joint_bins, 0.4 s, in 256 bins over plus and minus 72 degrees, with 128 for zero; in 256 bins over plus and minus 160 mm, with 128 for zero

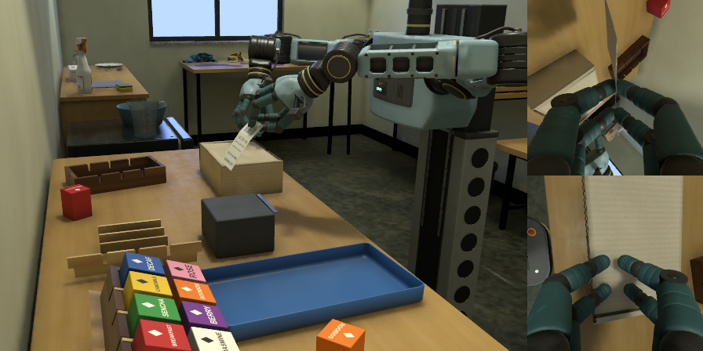R joints 92 39 -87 106 -92 71 -112, 495 -42 919, 23 33 -91, 97 -4 23, 7, tips 19 -13 130, 19 11 130, -19 18 130, -19 -12 130. L joints 127 70 -124 111 -69 33 17, 562 200 1001, 59 -56 -58, 71 0 71, 0, tips 19 6 130, 19 -5 130, -19 -6 131, -19 5 131. Torso joints 599. Base. Camera 915 1275 1234, -31 -90 -30, -95 32 1

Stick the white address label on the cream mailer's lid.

126 101 136 51 161 159 86 21 128 128 129 128 130 130 128 126 129 128 126 130 126 107 131 136 91 122 181 0 128 128 128 128 128 128 128 128 128 128 128 128 129 128 128 128
